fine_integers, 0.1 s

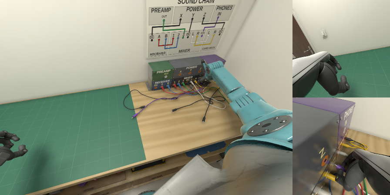R 469 -722 12, 52 11 -85, -33 -89 -32, 0, tips 19 40 104, 18 59 108, 7 45 62. L 525 242 119, 38 -28 -88, -90 -32 -29, 12, tips 17 -28 107, 17 -66 108, 6 -44 74. Base. Head -33 45. Camera 150 -44 509, 59 -39 -71, -55 -84 0
46908,-72167,1199,-27498,6043,-7351,0,1891,3983,10431,1814,5948,10769,662,4497,6237,52484,24217,11907,-24277,18314,-7687,1182,1749,-2807,10673,1748,-6621,10781,600,-4357,7379,0,0,0,-5772,7853

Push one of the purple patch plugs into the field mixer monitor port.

47080,-72394,1467,-27495,5949,-7348,0,2240,6469,8554,2410,3364,8780,660,4495,6247,52535,24164,11927,-24278,18315,-7679,1168,1673,-2801,10667,1715,-6639,10757,573,-4387,7382,0,-10,0,-5793,7853
